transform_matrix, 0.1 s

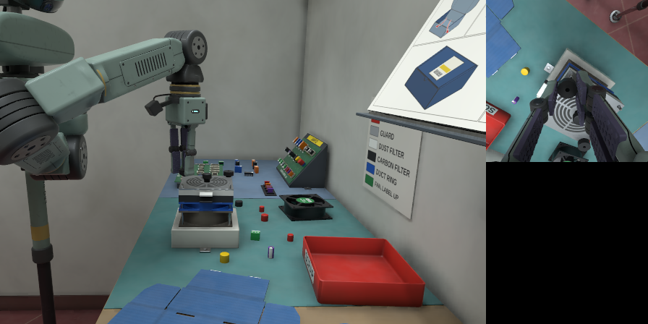R 522 -76 184, 0 0 -100, -56 83 0, 23. Base. Camera 592 -880 366, 7 98 -21, 100 -6 3
matrix: -0.827 -0.562 0.001 0.522 -0.562 0.827 0.001 -0.076 -0.001 0.000 -1.000 0.184; gripper: 0.023
base: 0.000 0.000 0.000

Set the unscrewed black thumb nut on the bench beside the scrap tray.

matrix: -0.981 -0.194 0.001 0.547 -0.194 0.981 0.001 -0.091 -0.001 0.000 -1.000 0.187; gripper: 0.016
